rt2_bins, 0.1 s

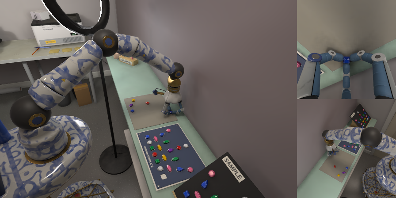R 613 -140 843, -1 0 -100, 100 1 -1, 19, tips 0 -17 132, 15 9 132, -15 8 132. Base. Camera 43 -568 1467, 55 58 -60, 73 -68 1

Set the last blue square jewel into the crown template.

0 128 128 128 128 128 128 231 128 127 128 128 128 128 128 128 128 128 128 128
